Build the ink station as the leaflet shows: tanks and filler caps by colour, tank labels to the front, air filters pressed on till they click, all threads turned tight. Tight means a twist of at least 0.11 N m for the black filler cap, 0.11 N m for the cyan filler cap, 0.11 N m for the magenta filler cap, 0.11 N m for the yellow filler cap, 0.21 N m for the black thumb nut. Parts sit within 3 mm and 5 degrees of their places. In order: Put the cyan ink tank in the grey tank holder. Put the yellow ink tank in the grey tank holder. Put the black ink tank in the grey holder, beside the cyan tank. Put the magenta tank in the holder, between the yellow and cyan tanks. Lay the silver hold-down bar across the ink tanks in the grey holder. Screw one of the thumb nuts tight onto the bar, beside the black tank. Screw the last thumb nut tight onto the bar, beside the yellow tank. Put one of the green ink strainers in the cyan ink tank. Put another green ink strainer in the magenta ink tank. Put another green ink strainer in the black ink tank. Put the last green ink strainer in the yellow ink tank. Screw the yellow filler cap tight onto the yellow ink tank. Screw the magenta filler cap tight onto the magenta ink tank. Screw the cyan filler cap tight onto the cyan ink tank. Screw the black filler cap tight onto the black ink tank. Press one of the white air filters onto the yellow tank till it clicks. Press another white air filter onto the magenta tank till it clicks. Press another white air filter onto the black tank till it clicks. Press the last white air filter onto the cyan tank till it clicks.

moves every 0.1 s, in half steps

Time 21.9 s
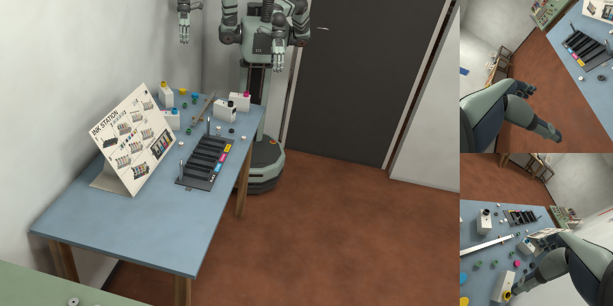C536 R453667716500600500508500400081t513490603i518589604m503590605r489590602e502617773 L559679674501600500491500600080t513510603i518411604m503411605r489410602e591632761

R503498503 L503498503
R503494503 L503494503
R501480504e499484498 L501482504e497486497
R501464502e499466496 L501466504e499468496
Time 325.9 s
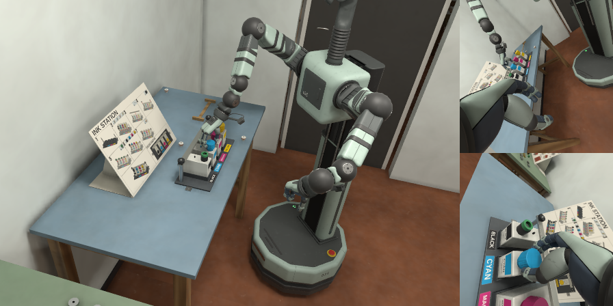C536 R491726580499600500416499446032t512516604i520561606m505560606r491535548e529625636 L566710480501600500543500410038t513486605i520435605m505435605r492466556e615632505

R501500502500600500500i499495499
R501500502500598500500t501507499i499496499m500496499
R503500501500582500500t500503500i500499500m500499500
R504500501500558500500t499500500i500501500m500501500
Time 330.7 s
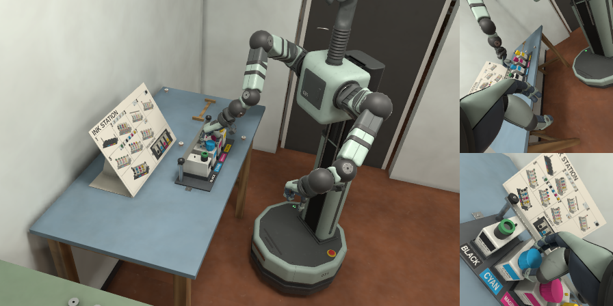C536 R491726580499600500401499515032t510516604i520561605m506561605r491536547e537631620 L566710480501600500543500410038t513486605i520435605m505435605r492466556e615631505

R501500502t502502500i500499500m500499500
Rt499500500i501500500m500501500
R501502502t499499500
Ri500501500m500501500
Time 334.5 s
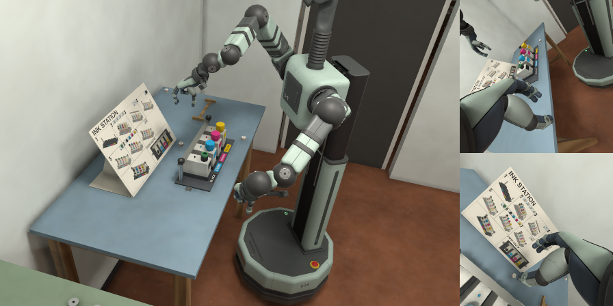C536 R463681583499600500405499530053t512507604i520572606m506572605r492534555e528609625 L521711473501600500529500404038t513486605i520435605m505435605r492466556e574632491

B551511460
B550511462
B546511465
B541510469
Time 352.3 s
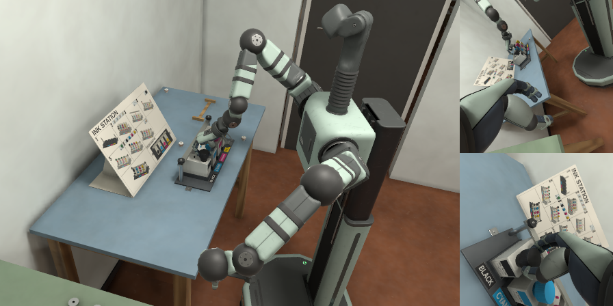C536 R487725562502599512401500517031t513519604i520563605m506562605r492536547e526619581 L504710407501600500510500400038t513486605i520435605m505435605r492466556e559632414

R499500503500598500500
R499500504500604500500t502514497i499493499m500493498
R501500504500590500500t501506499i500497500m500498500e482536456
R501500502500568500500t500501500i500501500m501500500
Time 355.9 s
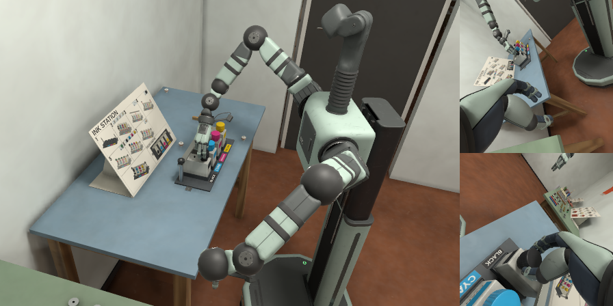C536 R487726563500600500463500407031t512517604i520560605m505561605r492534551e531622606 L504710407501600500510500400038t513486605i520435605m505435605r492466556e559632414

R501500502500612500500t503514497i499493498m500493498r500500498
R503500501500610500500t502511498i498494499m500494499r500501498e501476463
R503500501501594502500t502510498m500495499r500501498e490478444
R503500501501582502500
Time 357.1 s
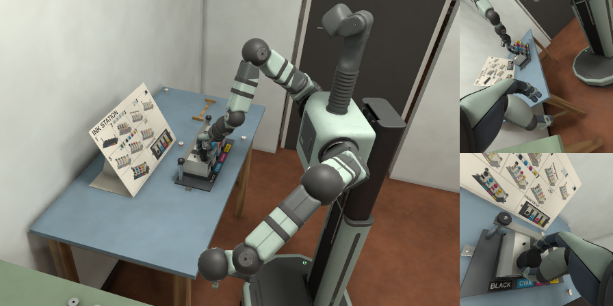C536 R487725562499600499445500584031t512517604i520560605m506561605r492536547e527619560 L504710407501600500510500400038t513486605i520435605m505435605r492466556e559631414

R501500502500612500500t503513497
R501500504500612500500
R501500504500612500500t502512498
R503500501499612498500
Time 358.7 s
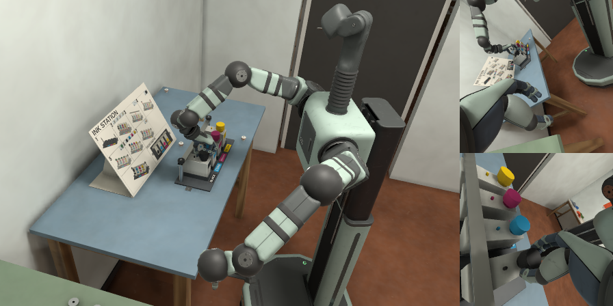C536 R486726562499600499592501540042t512512604i521566606m506566605r492536547e516639561 L504711407501600500510500400038t513486605i520435605m505435605r492466556e559631414

R504498505501388502500t500497500i499504500m500503500r500498506e538454435
R504498505501388502500r500499505
R505498502500388500500i500499500r500500504
R503500503500390500500e529458492
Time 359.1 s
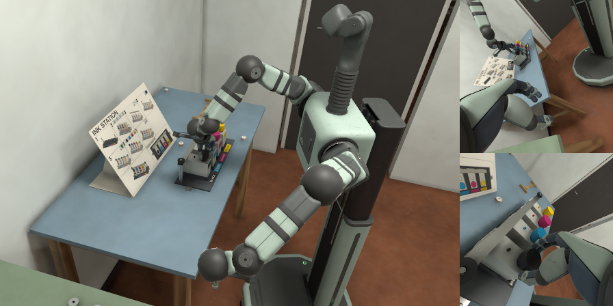C536 R487726562499600500528501596049t512509604i520570605m506570605r492534554e525628550 L504710407501600500510500400038t513486605i520435605m505435605r492466556e559631414

R501500504501390502500e523460511
R501498502499388503500e516462526 L501498504
R501498502498388501500
R501498502500390500500e513468540
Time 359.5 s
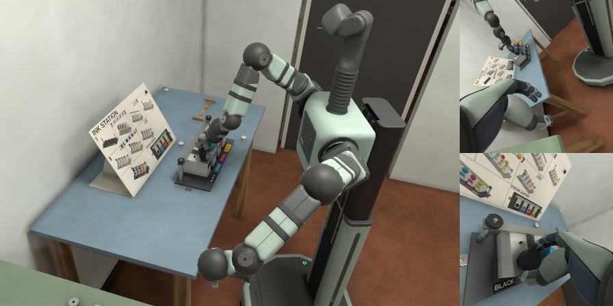C536 R487726562499600499456500590048t512509604i520570605m506569605r492534555e529618555 L504710407501600500510500400038t513486605i520435605m505435605r492466556e559631414

R501500502500390500500
R501500502498394501500e506476568
R501500504499408503500e506480570
R501498504499420503500
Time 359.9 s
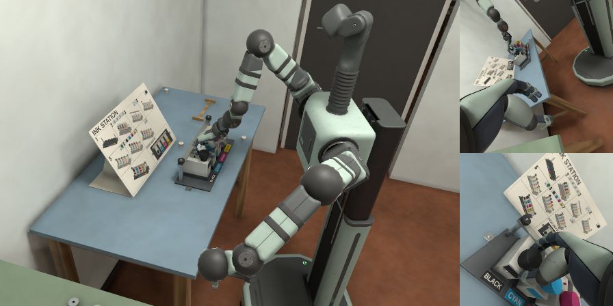C536 R487726562499600500402499522048t512509604i520570605m506569605r492534555e531613569 L504710407501600500510500400038t513486605i520435605m505435605r492466556e559632414

R501498502498422501500
R499498503500422500500
R498498505500422500500
R499500503500416500500
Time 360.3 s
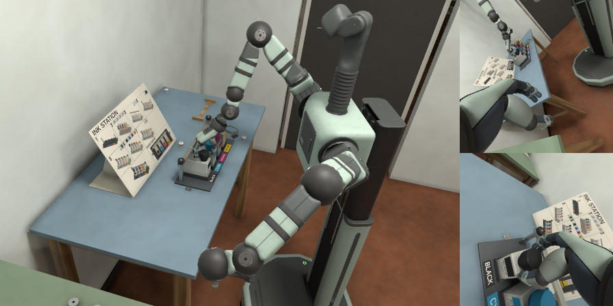C536 R487726563500600500407500464048t512509604i520570605m506569605r492534555e532614594 L504710407501600500510500400038t513486605i520435605m505435605r492466556e559632414

R501500502498404501500
R501500502498394501500
R501500502500390500500
R501498502500388500500
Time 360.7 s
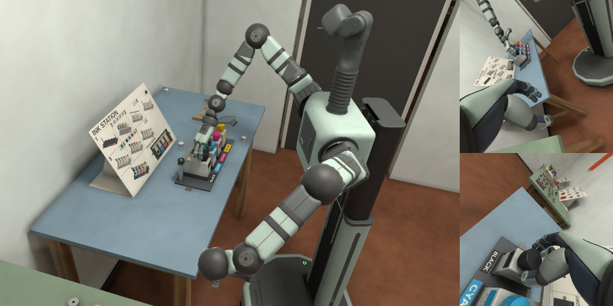C536 R487726563499600500459500409048t512509604i520570605m506569605r492534555e531621604 L504710407501600500510500400038t513486605i520435605m505435605r492466556e559632414

R501498502500386500500
R503500501500388500500t500503500i500497500m500497500
R504500501500390500500t500505500i500493500m500495500
R504500501500400500500t500505500i500495500m500495500
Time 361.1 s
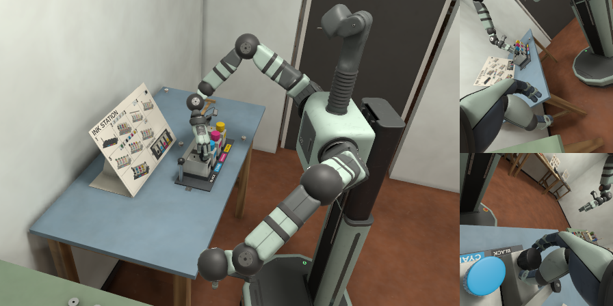C536 R486726563499600500542501409044t513511604i520567605m506567605r492534555e522628595 L504710407501600500510500400038t513486605i520435605m505435605r492466556e559632414

R504498501500420500500t500505500i500495500m500495500
R503498501500448500500t500504500i500496500m500495500
R503500503500478500500t500504500i500496500m500496500
Rt500504500i500501500m500497500
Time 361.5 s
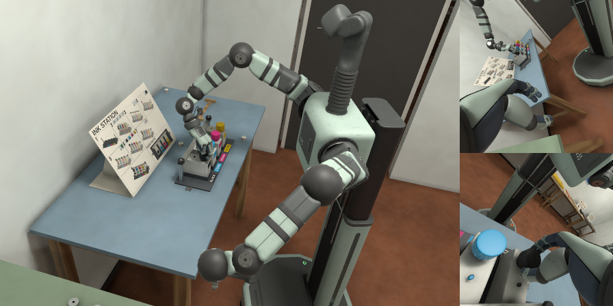C536 R486726563498600500576501435034t513515604i520562605m506562605r492534555e518632586 L504711407501600500510500400038t513486605i520435605m505435605r492466556e559632414

Ri500499500
Rt501514497i499494499m499493498r500500498
Rt502523494i499488498m499489496
Rt502518496i499491499m500491497r500500497
R503500503t501518496i499490498m500490497
Rr500500498
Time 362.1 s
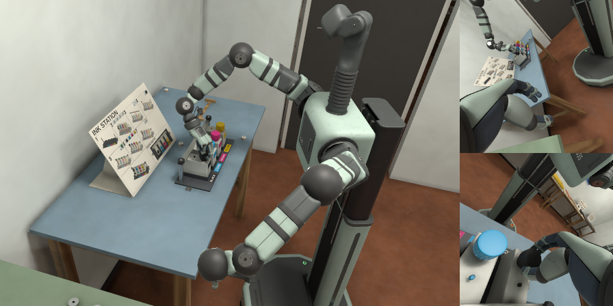C536 R486726563499600500576501435031t513517604i520561605m505561605r492534553e518632586 L504710407501600500510500400038t513486605i520435605m505435605r492466556e559632414

Rt501517496i499491498r500500498
Rt501516497i499492499m500492498r500500498
Rt501515497i499493499r500500498
R501502504500502500500t501514497r500500498
R503502503500522500500t501515497r500501498
R503502503500546500500r500501498
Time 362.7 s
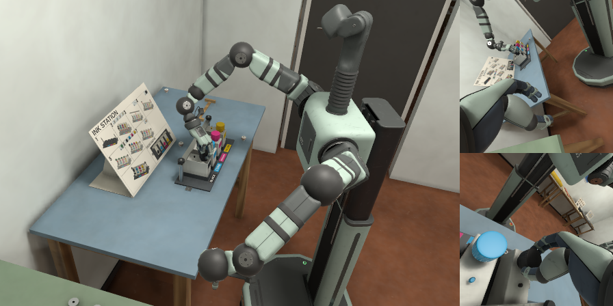C536 R486726563499600500571501429031t512517604i520561605m505561605r492534549e518632588 L504710407501600500510500400038t513486605i520435605m505435605r492466556e559632414

R501502504500576500500
R502502506500600500500t503513497m500492498r500501499
R504502505500612500500i499494499m500493498r500501499
R503502503500614500500t503512498
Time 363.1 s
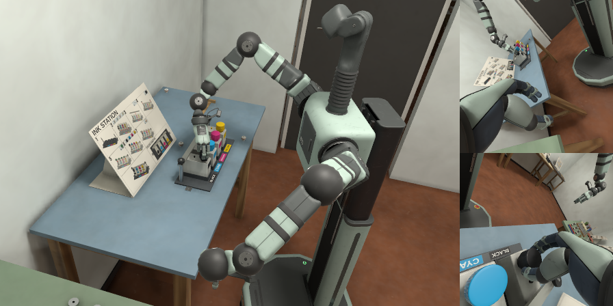C536 R486726563499600500510501400031t512517604i520561605m505561605r492536547e525625599 L504710407501600500510500400038t513486605i520435605m505435605r492466556e559632414

R503502503500614500500t502513498
R503502503500614500500t502515497i499493499m500492498
R503502503500612500500
R503502503500608500500t502514497e504476469
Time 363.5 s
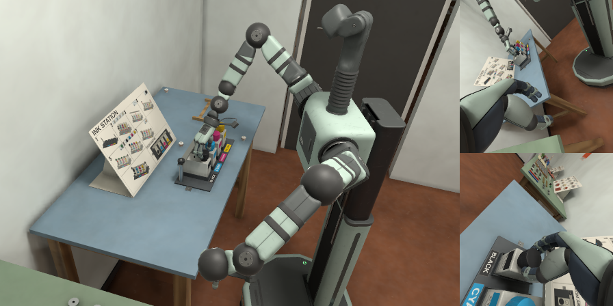C536 R486726563499600500431500427031t512517604i520561606m505561605r492536547e532618602 L504710407501600500510500400038t513486605i520435605m505435605r492466556e559632414

R503502503500598500500e496480453
R503502503500586500500
R503502503500580500500t502513498m500493498
R505502502500578500500e483494395
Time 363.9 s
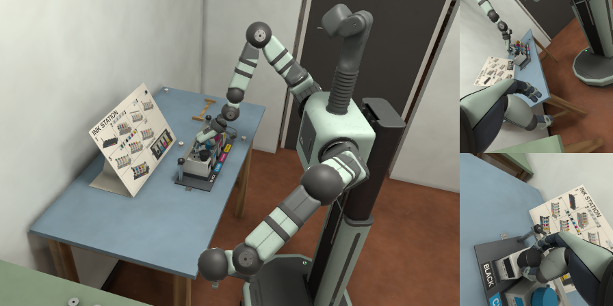C536 R486726563499600499401499487031t513517604i520562606m505561605r492536547e531614587 L504710407501600500510500400038t513486605i520435605m505435605r492466556e559632414

R503502501503576501500t501512497e479514425
R503502501502580499500e479522425
R501502504500594500500t501511498i499494499
R501502502500608500500t501513497
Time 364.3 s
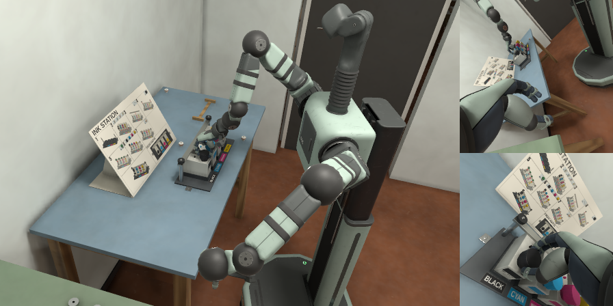C536 R487726563499600499412500548032t512516604i520561606m505560605r492536547e528616569 L504710407501600500510500400038t513486605i520435605m505435605r492466556e559631414

R502502499503612501500t502516497i499493498
R503502501502614499500t502517496m500493498
R501502502500614500500
R501502502500614500500t502518496
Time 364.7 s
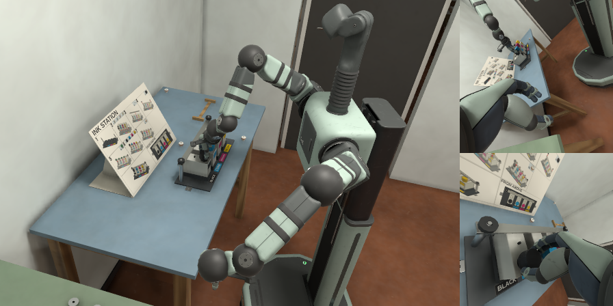C536 R487726562499600500479500598031t512516604i519560605m505560605r492536547e524624558 L504711407501600500510500400038t513486605i520435605m505435605r492466556e559631414

R503502503500612500500t502519496i499492499m500492498
R503502503500612500500
R501502502500614500500t503519496e475558496
R503502501499608498500t504517496i499492498e481548501
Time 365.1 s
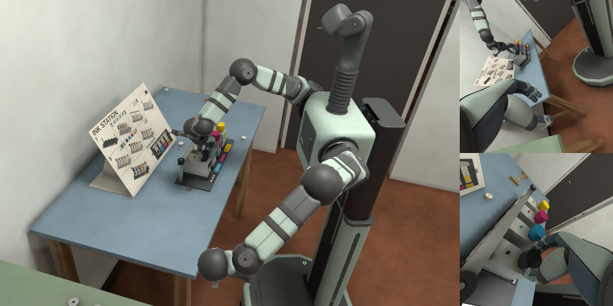C536 R487726563498600500561501579031t509517604i520560605m505561605r492536547e518636557 L504710407501600500510500400038t513486605i520435605m505435605r492466556e559631414

R503502501497588499500t507515497i499494498m500492497
R503502503498564501500t509513498i499495499m500493498
R503500503500536500500t512511498i499496499m499494498
Rm499494498
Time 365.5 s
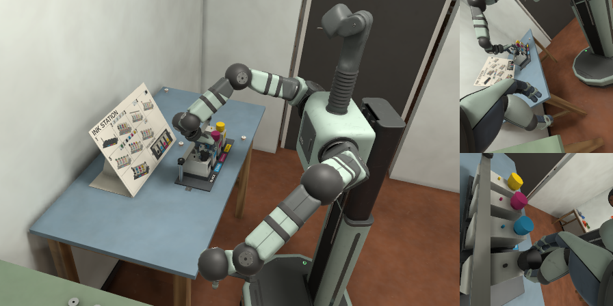C536 R487726562499600500591501542030t506518604i520560605m506560605r492536547e515641561 L504710407501600500510500400038t513486605i520435605m505435605r492466556e559631414

Rt513511499
Ri498494499
Rt509509499i498495499m500495499
Rt503503500i499498500m500498500
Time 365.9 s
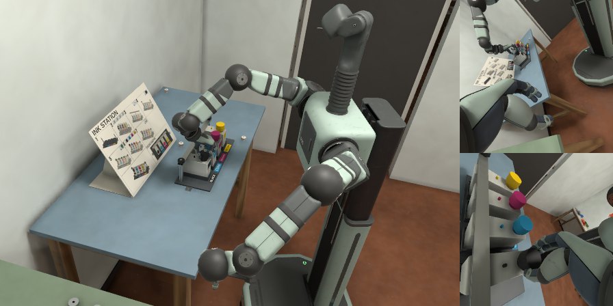C536 R487726562499600500591501541030t506518604i521561605m505560605r492536547e515641560 L504710407501600500510500400038t513486605i520435605m505435605r492466556e559631414

R500500506t500500499i500501500m500501500
Rt500499500
Rt501499500i500501500m500501500
Rt501499500i500501500m500501500
R503498503t501497500i500503500m500503500
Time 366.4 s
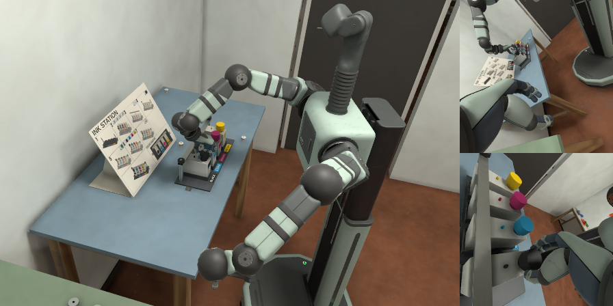C536 R487726563499600500591501541034t505516603i521563605m505563606r492536547e515641560 L504710407501600500510500400038t513486605i520435605m505435605r492466556e559631414

Rt503493501i500507500m500508500r500499502
Rt505493501r500499504
Rt505495501i499504500m500505500r500499504
R503496501t504498500m500501500r500499505
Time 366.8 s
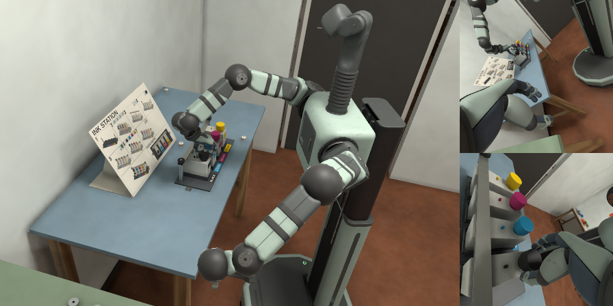C536 R486726563499600500591501541048t510509604i521569605m505570605r492535550e515641561 L504710407501600500510500400038t513486605i520435605m505435605r492466556e559631414

R503488501r500499504
R505474507500502500500t502504500i500497500m500497500r500499504
R507454519500504500500t501506500i500495500m500495500e516460503
R509444535498506501500t501503500i500499500m500499500e520446514
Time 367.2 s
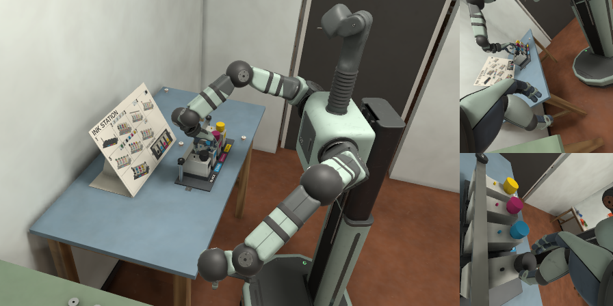C536 R487721564499600500592501539043t512512604i520567605m505568606r492534555e517636561 L504711407501600500510500400038t513486605i520435605m505435605r492466556e559631414

R511450560500510500500t501510499i500495500m500495499r500500499
R514466584500514500500t500501500i500498500m500498500r500500501
R515482601500518500500t500506499i500496499m500495499r500501500
R516494609500520500500t500497500i500501500m500499500r500500501
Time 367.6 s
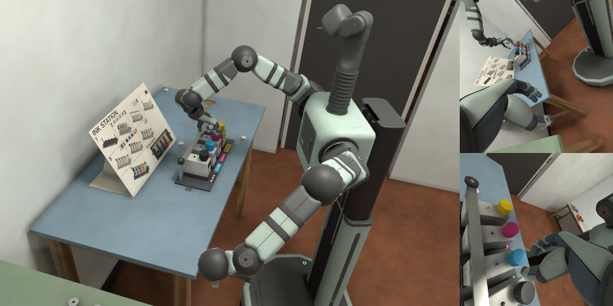C536 R489713581499600500596501529034t513517604i520563605m505564605r492534555e519628572 L504710407501600500510500400038t513486605i520435605m505435605r492466556e559631414

R516500609500520500500i500501500
R518500608500520500500t500497501
R519500610500520500500m500501500
R517500611500522500500
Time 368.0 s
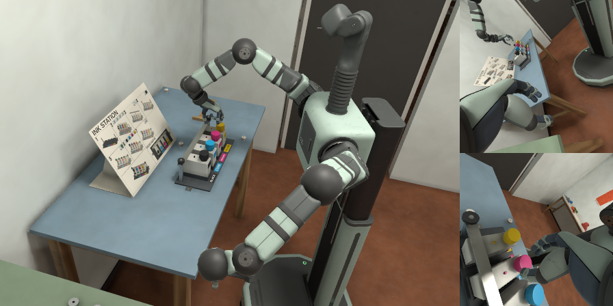C536 R493713605499600500599501514037t513514604i520564605m505563605r492534556e520628586 L504710407501600500510500400038t513486605i520435605m505435605r492466556e559632414

R517500611500522500500
R516502609502520499500
R516504609502518499500
R518514608501520502500
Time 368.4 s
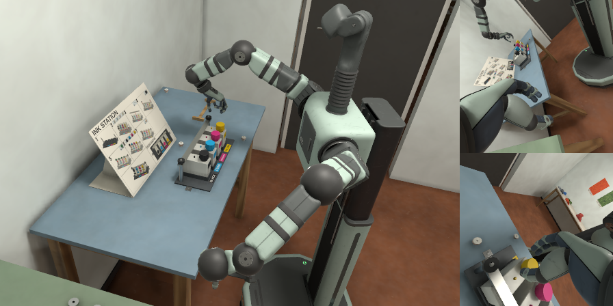C536 R496713630500600500600500498037t513515605i520564605m505564605r492534556e519634595 L504710407501600500510500400038t513486605i520435605m505435605r492466556e559632414

R518530602501520502500
R517550592500516500500
R512572572500512500500
R508582550501510502500
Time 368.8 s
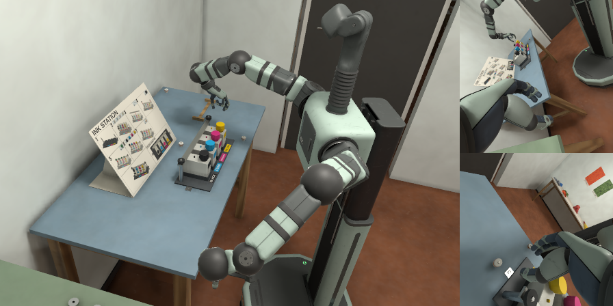C536 R499724649500600500599500486037t513515605i520564605m505564605r492534556e517649606 L504710407501600500510500400038t513486605i520435605m505435605r492466556e559632414

R506578528
R504562511
R503540501
R504522499
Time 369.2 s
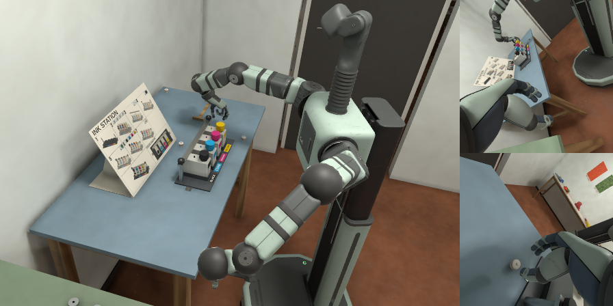C536 R499738654499600500599501484037t513515605i520564605m505564605r492534556e518661610 L504710407501600500510500400038t513486605i520435605m505435605r492466556e559632414

R504510499
hold
hold
R502498499
R502502499
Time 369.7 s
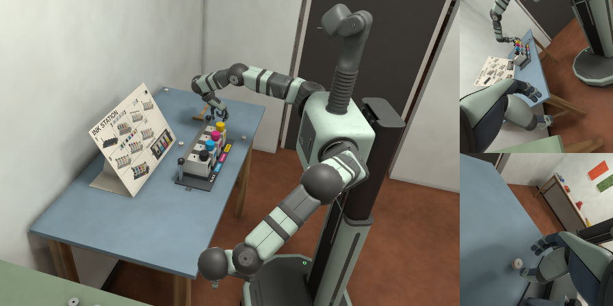C536 R499739654499600500599501484037t513515605i520564605m505564605r492534556e518662610 L504710407501600500510500400038t513486605i520435605m505435605r492466556e559632414

R502510499
R503522497502500499500
R503538497
R504544499t500504500i500498500m500498500
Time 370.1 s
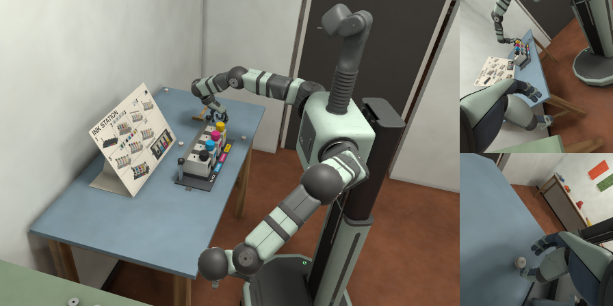C536 R499743653499600501599501484037t513515605i520564605m505564605r492534556e518667610 L504710407501600500510500400038t513486605i520435605m505435605r492466556e559632414

R504540501t500507500i500494500m500494500
R503528501t500510500i500491500m500491500
R502516499t500511500i500489500m500489500
R504508499t500505500i500495500m500495500
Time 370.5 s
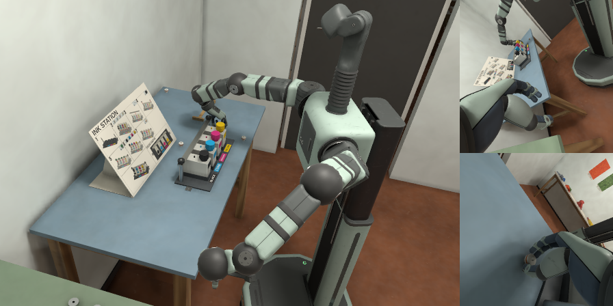C536 R499751653499600501599501484023t513522605i520558605m505557605r492534556e518673611 L504710407501600500510500400038t513486605i520435605m505435605r492466556e559632414

Rt500504500i500495500m500495500
Rt500505498i500499499m500498499r500500499
R502500499t501512496i499496499m500496498r500500498
Rt501518494i499494498m499493497r500500497
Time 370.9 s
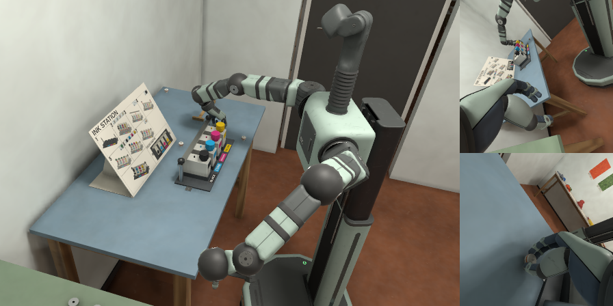C536 R499752653499600501599501484016t513525605i520553605m505554605r492534555e519673611 L504710407501600500510500400038t513486605i520435605m505435605r492466556e559632414

Ri499493498
Rt501514495r500500498
Rt501510497i499494498m500494498r500500498
Rr500500498
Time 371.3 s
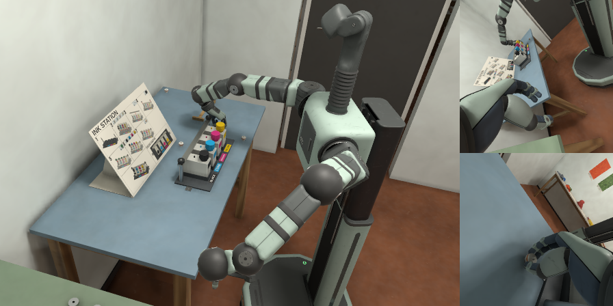C536 R499752653499600501599501484014t513527604i520553605m505554605r492534552e519673611 L504710407501600500510500400038t513486605i520435605m505435605r492466556e559632414

Rr500500498
Rr500500498
R503500497
Rt500511497i499495499r500500498
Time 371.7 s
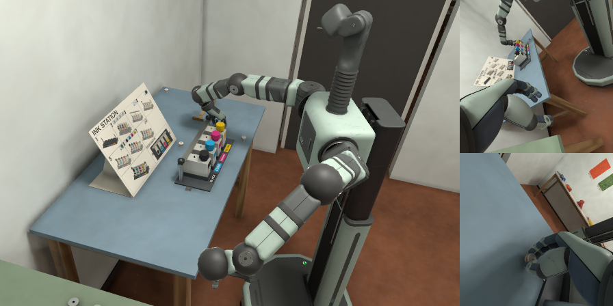C536 R499752653499600501599501484014t513527604i520553605m505554605r492534550e518673611 L504710407501600500510500400038t513486605i520435605m505435605r492466556e559632414

hold
R502498499r500501498
Rt500513496i499494498m500493497
Rt500511497m500494498
R503492501r500501499
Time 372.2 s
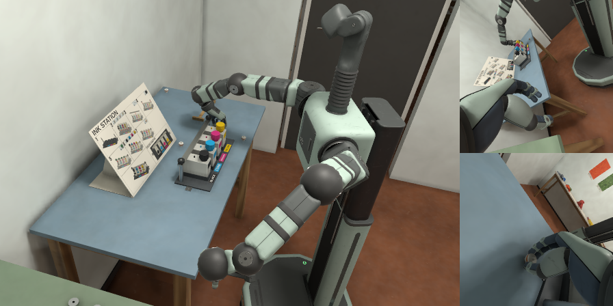C536 R499752653499600501599501484014t513526604i520553605m505554605r492535548e518673610 L504710407501600500510500400038t513486605i520435605m505435605r492466556e559632414

R503480501i499495499
R503458497
R502438495500496500500
R499422485500486500500
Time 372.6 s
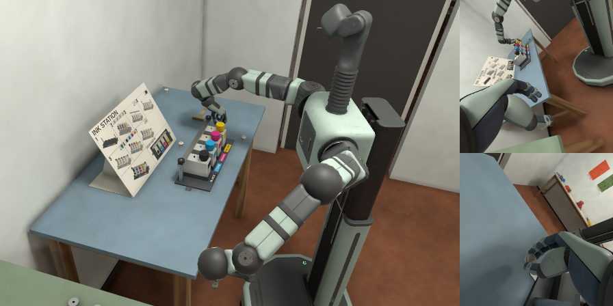C536 R499743652499600501599501485014t512526604i520553605m505554605r492535547e518665610 L504710407501600500510500400038t513486605i520435605m505435605r492466556e559632414

R497410475499474498500
R494404462499458498500t501513496i499494498m500493497r500501500
R492406448500444500500t501514495i499493498m500492497
R490418442500436500500t501516494i499492497
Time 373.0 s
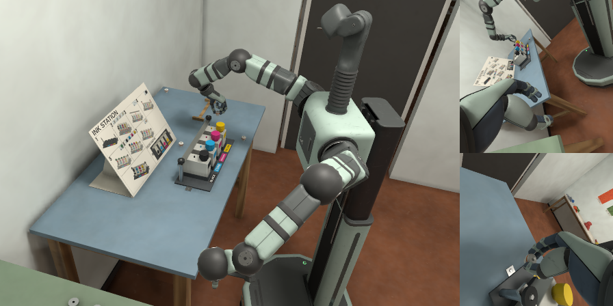C536 R497723644499600500599501516014t512526604i520553605m505554605r492536547e518641601 L504710407501600500510500400038t513486605i520435605m505435605r492466556e559632414

R489432440502434499500
R489454440502432499500
R489476440499432498500e520442444
R490498442499434498500
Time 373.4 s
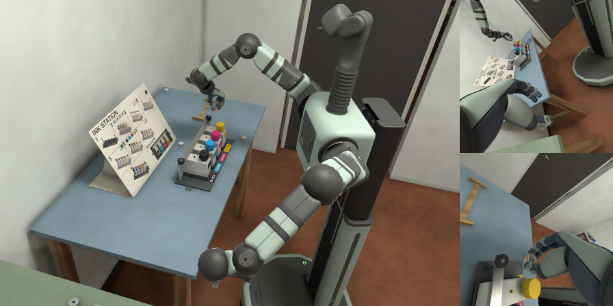C536 R494713631499600501578500563014t512527604i520552605m505554605r492536547e523623589 L504710407501600500510500400038t513486605i520435605m505435605r492466556e559631414

R488516445500438500500
R490536455498448501500
R494548466498460501500t502514496i499494498
R497544480500476500500t501510497i499495498m500494497
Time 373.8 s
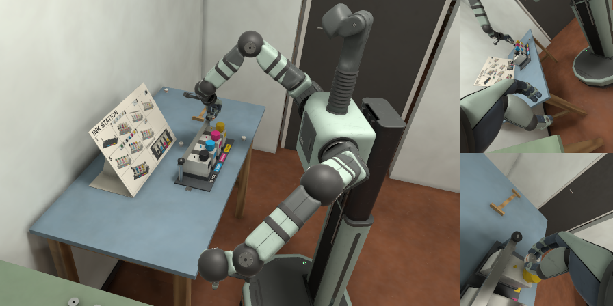C536 R491719620499600500547500588014t512527604i520552605m505554605r492536547e524621584 L504710407501600500510500400038t513486605i520435605m505435605r492466556e559631414

R500530494500490500500
R502514499
R503504501i499495499m500494498
hold
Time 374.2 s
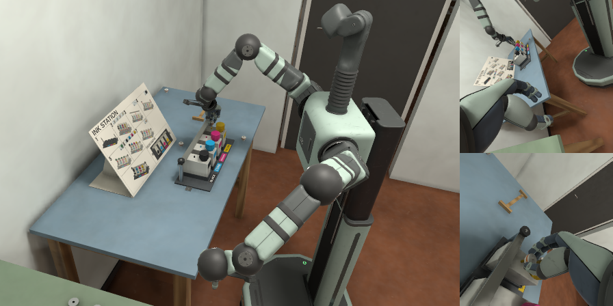C536 R491724619499600501543500590014t513526604i520552605m505554605r492536547e523623583 L504710407501600500510500400038t513486605i520435605m505435605r492466556e559631414

hold
hold
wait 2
R501498504
hold
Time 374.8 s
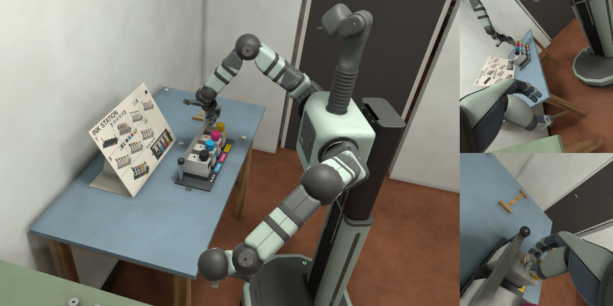C536 R491724619499600501543500590014t513526604i520553605m505554605r492536547e523623583 L504710407501600500510500400038t513486605i520435605m505435605r492466556e559631414

R501500504
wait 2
R503502501
R503508503
R503514503
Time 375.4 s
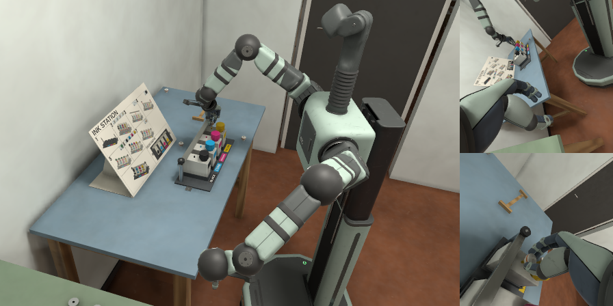C536 R491724619499600501543500590014t513526604i520553605m505554605r492536547e522624583 L504710407501600500510500400038t513486605i520435605m505435605r492466556e559631414

R503518503
R503516503
R503512501
R503508501
